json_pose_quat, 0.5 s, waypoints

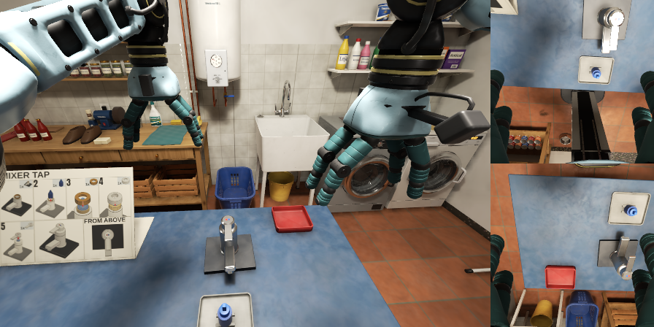R 361 -201 1296, 0 0 -100, 0 100 0, 112, tips 19 -66 131, 19 66 131, -19 66 131, -19 -66 131. L 547 108 1305, 0 0 -100, 0 -100 0, 112, tips 19 66 131, 19 -66 131, -19 -66 131, -19 66 131. Base. Head -6 29. Camera 147 -10 1464, 86 -10 -49, -11 -99 0
{"right": {"position": [0.361, -0.201, 1.296], "rotation": [0.002, 0.000, -1.000, -0.001], "gripper": 0.112, "thumb": [0.019, -0.066, 0.131], "index": [0.019, 0.066, 0.131], "middle": [-0.019, 0.066, 0.131], "ring": [-0.019, -0.066, 0.131]}, "left": {"position": [0.547, 0.108, 1.305], "rotation": [0.000, -1.000, 0.000, 0.001], "gripper": 0.112, "thumb": [0.019, 0.066, 0.131], "index": [0.019, -0.066, 0.131], "middle": [-0.019, -0.066, 0.131], "ring": [-0.019, 0.066, 0.131]}, "base": [0.000, 0.000, 0.000], "head": [-0.113, 0.511]}

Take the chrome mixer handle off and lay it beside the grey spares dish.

{"right": {"position": [0.359, -0.202, 1.297], "rotation": [0.001, 0.000, -1.000, -0.001]}, "left": {"position": [0.545, 0.107, 1.307], "rotation": [0.001, -1.000, -0.001, 0.000]}, "base": [0.046, 0.017, -0.052]}
